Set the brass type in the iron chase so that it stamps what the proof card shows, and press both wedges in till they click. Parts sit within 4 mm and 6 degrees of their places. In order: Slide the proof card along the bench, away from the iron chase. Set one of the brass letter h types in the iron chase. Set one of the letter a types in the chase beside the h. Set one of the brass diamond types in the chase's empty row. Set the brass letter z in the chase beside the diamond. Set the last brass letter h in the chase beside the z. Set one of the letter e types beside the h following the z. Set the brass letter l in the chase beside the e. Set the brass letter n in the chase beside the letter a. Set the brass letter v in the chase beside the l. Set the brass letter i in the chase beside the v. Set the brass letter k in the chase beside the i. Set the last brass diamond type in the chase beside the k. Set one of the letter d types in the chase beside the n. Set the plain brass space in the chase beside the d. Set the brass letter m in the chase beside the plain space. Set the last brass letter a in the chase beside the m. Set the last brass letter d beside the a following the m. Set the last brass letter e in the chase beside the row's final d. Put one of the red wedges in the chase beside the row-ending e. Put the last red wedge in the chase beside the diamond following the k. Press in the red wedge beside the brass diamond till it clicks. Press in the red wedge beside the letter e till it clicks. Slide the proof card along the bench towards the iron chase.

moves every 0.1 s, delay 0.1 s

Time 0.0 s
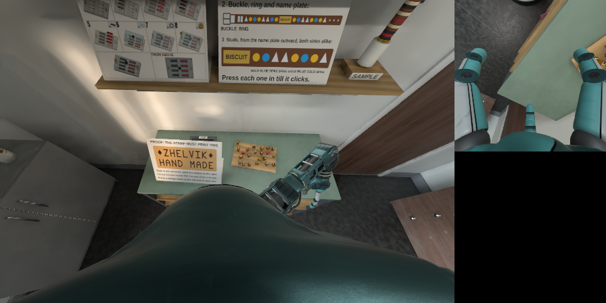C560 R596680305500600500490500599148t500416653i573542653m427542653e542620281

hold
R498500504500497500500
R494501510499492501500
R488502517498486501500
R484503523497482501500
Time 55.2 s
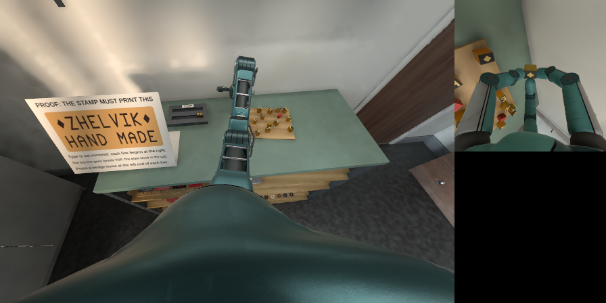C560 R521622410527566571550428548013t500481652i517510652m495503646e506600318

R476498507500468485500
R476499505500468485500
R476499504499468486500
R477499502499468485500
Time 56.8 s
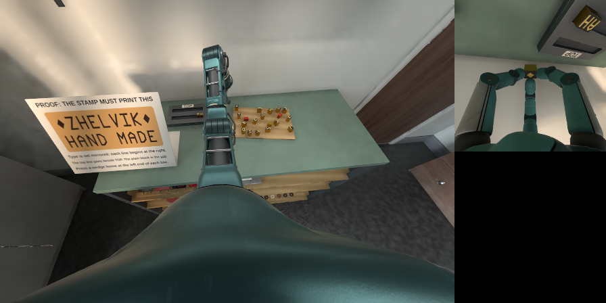C560 R480621408461583540408460493013t500481652i517510652m495503646e491591323

R481500492497469484500
R481501491497469484500
R481501491497469484500
R482502491497469483500
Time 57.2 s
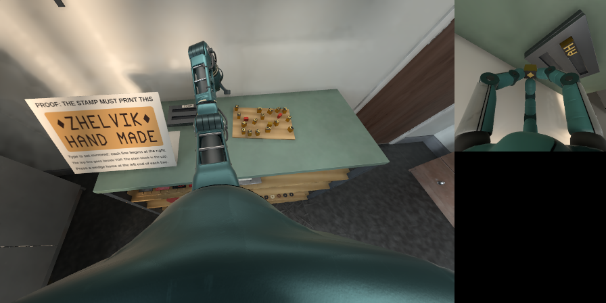C560 R472622405469593519414480453013t500481652i517510652m495503646e485588324

R483503492497470483500
R484503493497472484500
R486503494497476486500
R489504495498480489500
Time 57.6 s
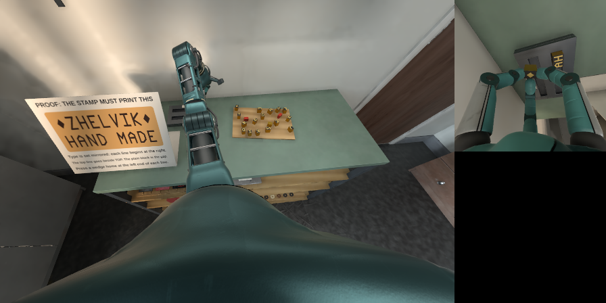C560 R466623401487599504439495421013t500481652i517510652m495503646e478585323

R492506497499485492500
R496510498499492495500
R498512499
R500508500500499500500
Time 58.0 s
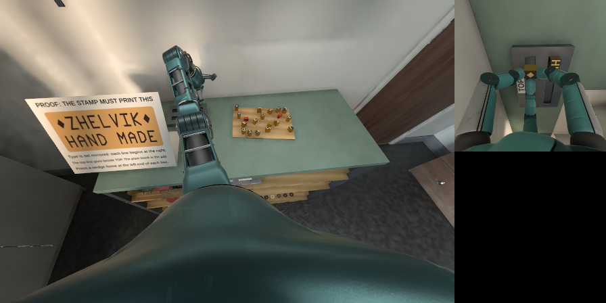C560 R462626399500600500458500409013t500481652i517510652m495503646e474585322

hold
hold
hold
R500505500
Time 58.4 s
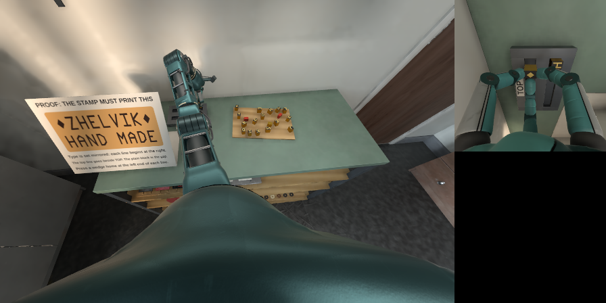C560 R462628399500600500459500409013t500481652i517510652m495503646e474586322

R501509501
R501511500
R501510500501500500500
R501509500
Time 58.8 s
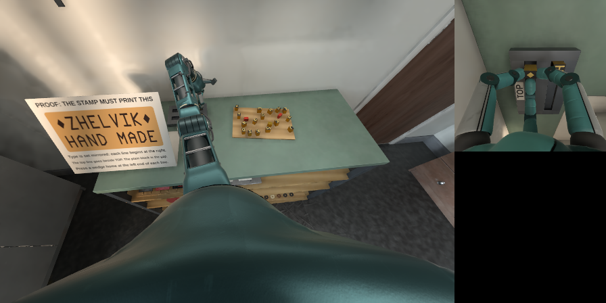C560 R463632399500600500458500409013t500481652i517510652m495503646e474587322

R501506500
R502504500
R503503500
R502502500
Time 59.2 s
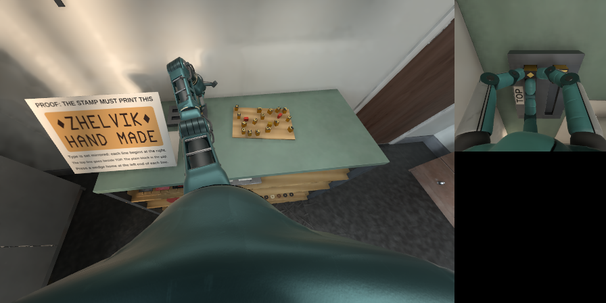C560 R463634399500600501458501409013t500481652i517510652m495503646e474589321

R501502500
hold
hold
Rt500508496i491494496
Rt500503499i497498499
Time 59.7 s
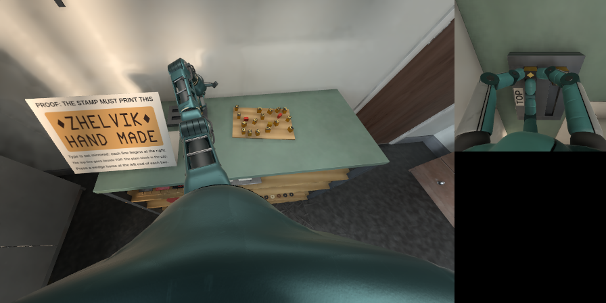C560 R464635400500600501459501409013t500481652i517510652m495503646e475590321

Rt500499500i501500500
Rt500499500m499501500
Rt500498500i501501500m498501501
Rt500498500i502501500m497502501
Rt500497500i503502500m496502501
